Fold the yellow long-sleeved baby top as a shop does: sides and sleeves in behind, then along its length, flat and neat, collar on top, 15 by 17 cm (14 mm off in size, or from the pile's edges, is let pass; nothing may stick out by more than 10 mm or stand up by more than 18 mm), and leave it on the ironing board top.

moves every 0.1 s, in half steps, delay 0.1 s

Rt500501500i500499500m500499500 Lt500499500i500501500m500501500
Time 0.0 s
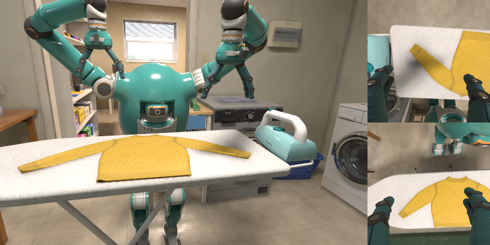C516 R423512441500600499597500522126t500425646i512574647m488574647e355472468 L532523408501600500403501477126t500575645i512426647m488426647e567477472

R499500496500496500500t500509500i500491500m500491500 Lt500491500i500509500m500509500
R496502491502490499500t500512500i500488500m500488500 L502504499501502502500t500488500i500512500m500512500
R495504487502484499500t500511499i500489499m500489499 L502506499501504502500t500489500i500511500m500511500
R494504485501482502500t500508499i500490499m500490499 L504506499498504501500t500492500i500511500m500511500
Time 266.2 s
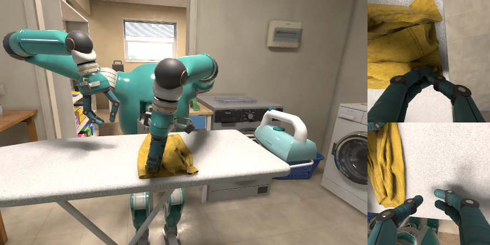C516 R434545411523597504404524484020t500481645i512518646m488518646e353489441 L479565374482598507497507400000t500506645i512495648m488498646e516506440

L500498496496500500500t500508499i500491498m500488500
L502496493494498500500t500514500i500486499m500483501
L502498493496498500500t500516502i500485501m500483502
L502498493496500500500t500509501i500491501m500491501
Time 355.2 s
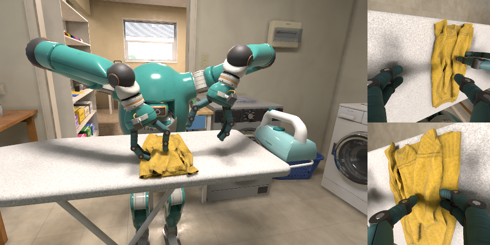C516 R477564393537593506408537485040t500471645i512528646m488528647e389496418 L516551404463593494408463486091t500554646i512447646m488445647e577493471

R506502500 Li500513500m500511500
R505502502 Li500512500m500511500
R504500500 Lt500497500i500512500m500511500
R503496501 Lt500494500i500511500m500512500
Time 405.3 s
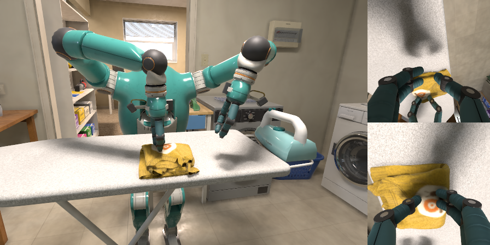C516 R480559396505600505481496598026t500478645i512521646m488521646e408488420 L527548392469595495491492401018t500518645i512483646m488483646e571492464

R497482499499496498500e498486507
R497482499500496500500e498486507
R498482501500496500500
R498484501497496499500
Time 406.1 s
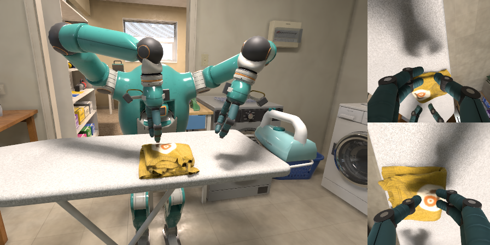C516 R477552396506600504475498597026t500478645i512521646m488521646e405485421 L527548392469595495491492401018t500518645i512483646m488483646e571492464

R453490495500496500500
R450492492500496500500
R450494492497494499500
R451496491
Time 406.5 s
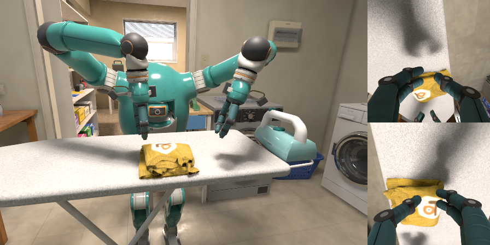C516 R467550394507600503472499596026t500478645i512521646m488521646e396484422 L527548392469595495491492401018t500518645i512483646m488483646e571492464

R456500491500496500500
R458504491500496500500
R460506492498496501500
R462508491497496499500
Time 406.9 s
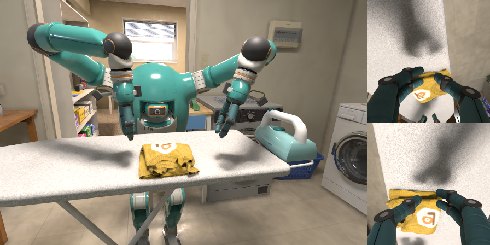C516 R457550392508600503469500595026t500478645i512521646m488521646e387485424 L527548392469595495491492401018t500518645i512483646m488483646e571492464

R465510492499496498500
R467510491500496500500e475504507
R469510493500496500500e478502509
R474508493497496499500
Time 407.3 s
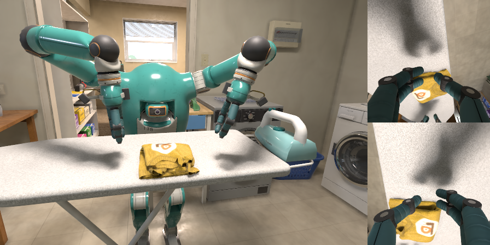C516 R450552390508600502466501594026t500478645i512521646m488521646e381487425 L527548392469595495491492401018t500518645i512483646m488483646e571492464

R481508496497496499500
R491504499
hold
hold
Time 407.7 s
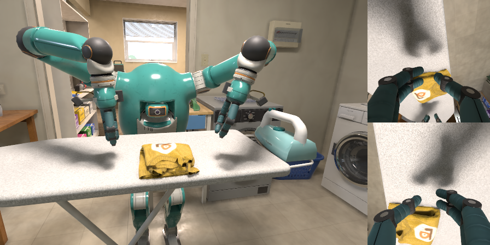C516 R446553390509600501464502593026t500478645i512521646m488521646e377487426 L527548392469595495491492401018t500518645i512483646m488483646e571493464

R504504500t500498500i500502500m500502500 L493506505500502496500t500505500i500496500m500495500
R511508502501498502500 L487514509502500493500t500506500i500494500m500494500
R514510503 L482518514501500491500
R516512502 L482520515501500491500
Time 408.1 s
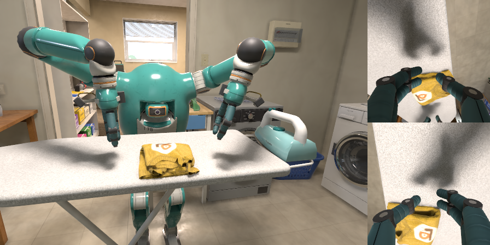C516 R448554390508600501463502593030t500476645i512523647m488523647e378487426 L525550393473596496491493401027t500523645i512479646m488479646e571492464

R516514502 L480522516501500491500
R517514504499498503500 L479524517501500491500
R519514504 L479524517502500493500
R519514504 L478524515502500493500
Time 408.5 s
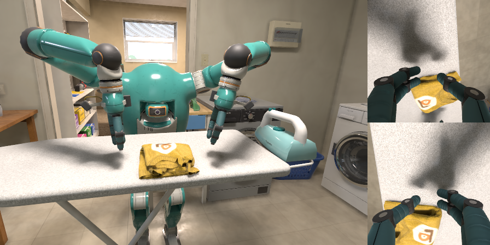C516 R451557391507600501462501593030t500476645i512523647m488523647e382488424 L521555397479598497490494401030t500524645i512477646m488477647e570491464

R516516502 L480526514502498493500
R516516502501498502500 L480524514501498491500
R514516503 L481522512501500491500
R514516503499500503500 L484522508502500493500
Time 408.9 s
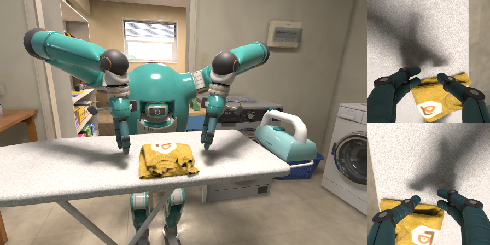C516 R455560391506600501462501592030t500476645i512523647m488523647e385489422 L516560400485599497491496401030t500524645i512477646m488477647e568491462

R511516502 L486522508502500493500
R511514502500498500500 L487520505503500490500
R510514503500498500500 L488516502501500491500
R507512502499498503500 L488516502502500493500
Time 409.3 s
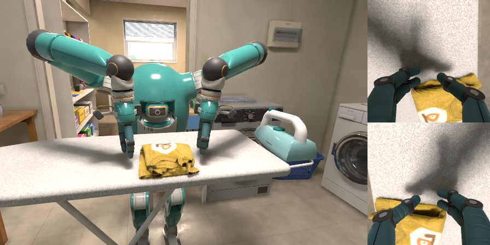C516 R457563392505600501461501592030t500476645i512523647m488523647e388490421 L514564401490600498490497400030t500524645i512477646m488477647e564491460

R507512502 L490514502502500493500
R506512500 L492514501501500491500
R504510500 L494512500
R503508501 L494510502e492496497
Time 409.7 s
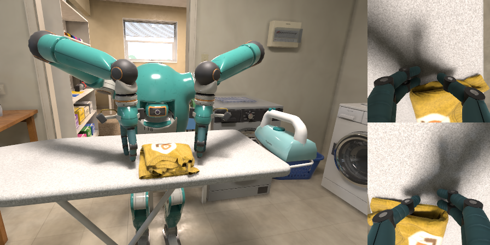C516 R459566392504600501461501592030t500476645i512523647m488523647e390491420 L512567401497600499490499400030t500524645i512477646m488477647e561491457

R503508501 L496508501
R503508501 L496504500
R504504500 L497504499
R504500500 L495500498
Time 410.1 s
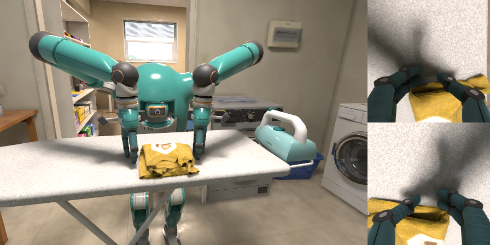C516 R459568392504600501461501592030t500476645i512523647m488523647e391491420 L511569401497600499490499400030t500524645i512477646m488477647e560490457

R506500500 L493500498
R507500502 L493500498
R507500502 L493500498
R509500501 L491500499
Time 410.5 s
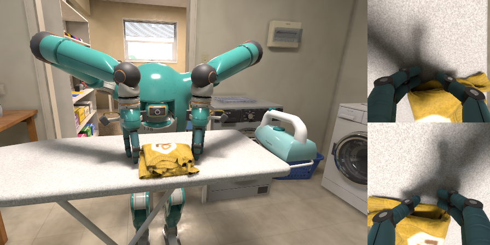C516 R461568392504600501461501592030t500476645i512523646m488523647e392492420 L509569401497600499490499400030t500524645i512477646m488477647e559491456

R509500501 L491500499
R509500501 L491500499i500500501
R509500501 L491500499
R509500501 L491500499
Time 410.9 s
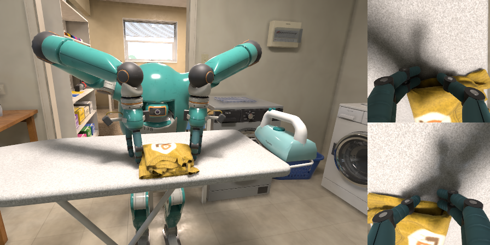C516 R463568392504600501460501592030t500476645i512523646m488523647e393492419 L508569401497600499490499400030t500524645i512477646m488477647e558491455

R507500502 L493500498
R507500502 L493502498
R507500502 L493502498
R507500502 L493502498
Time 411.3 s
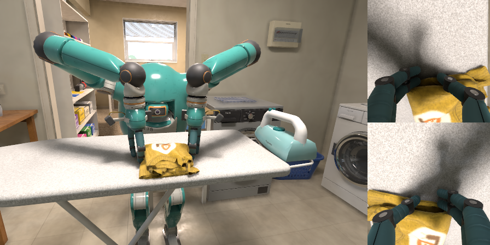C516 R464568393504600501461501592030t500476645i512523646m488523647e395492419 L506569400497600499490499400030t500524645i512477647m488477647e557491455

hold
Li500501500
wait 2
R497500499 L503502501
R496500500 L504502500
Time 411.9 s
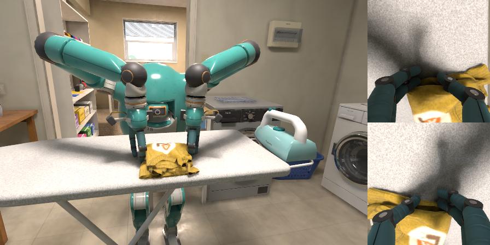C516 R465568393504600501461501592030t500476645i512523646m488523647e395492419 L505569400497600499490499400030t500524645i512477647m488477647e556491454

R494500500e499494503 L506500500
R494500500 L507500502i500499500
R491500499 L509500501
R490500497 L511500500
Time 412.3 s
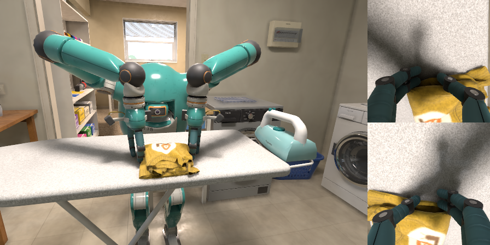C516 R464568393504600501461501592030t500476645i512523646m488523647e395491419 L507569401497600499490499400029t500524645i512478647m488477647e557491455

R489500498 L511500502
R489498498 L511498502
R486498497 L513498501
R483498496 L516498502
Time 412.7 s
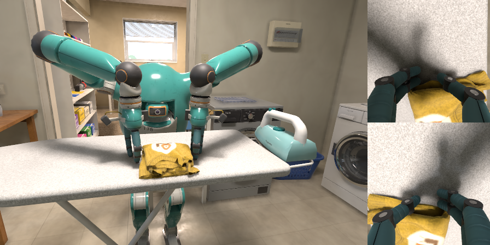C516 R461567392504600501461501592030t500476645i512523646m488523647e393491420 L509569401497600499490499400030t500524645i512477647m488477647e559491456

R483498496 L518498502
R483496494501500497500 L519496499501500502500
R483494489500500496500 L520492497500500506500
R482490488502500493500 L523490493499500509500
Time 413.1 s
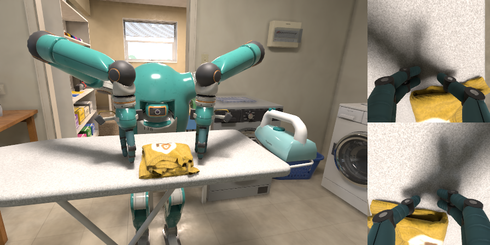C516 R457567391505600501461501592030t500476645i512523646m488523647e389491420 L513568401496600499490499400030t500524645i512477647m488477647e561491457

R482488486501500491500 L526488490497500510500
R481488484502500489500 L526488490497500510500
R480486482502500489500 L525486488498500511500
R479486480502500489500 L527486487499500513500
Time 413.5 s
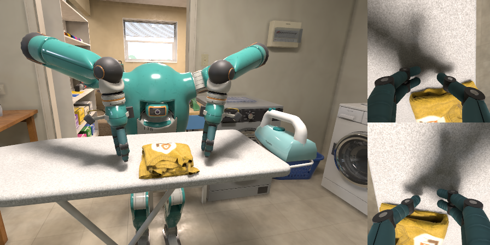C516 R454564388512599502461503592030t500476645i512523646m488523647e383492422 L518565399488599498490497401030t500524645i512477647m488477647e566492460

R482486481501500487500 L526486490498500511500
R485488482501500487500 L526488490498500511500
R485488484502500489500 L520488490498500511500
R487490488502500493500 L518490491499500509500
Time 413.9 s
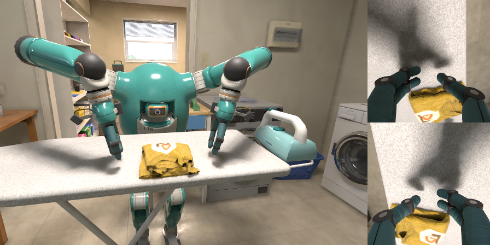C516 R450561384521598503461505592030t500476645i512523646m488523647e377494423 L523562397479598497491495401030t500524645i512477647m488477647e571494463

R493494492500500496500 L510494494
hold
L500500500
hold
Lt500505500i500496500m500496500
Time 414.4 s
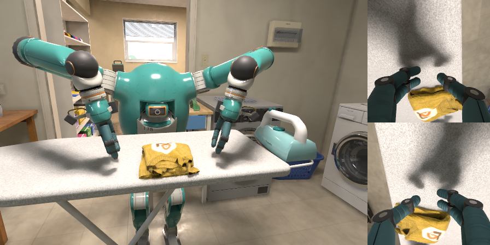C516 R449560383524597504461506592030t500476645i512523646m488523647e375495424 L525561396476597496491494401030t500524645i512477647m488477647e573495464

R505502496499500503500 L497502497501498497500t500513500i500487500m500487500
R511504489500500504500 L491504493500496496500t500520500i500480500m500480500
R516506485500500506500 L487504490502496495500t500518500i500481500m500481500
R517506483500500506500 L485506489502496493500m500488500
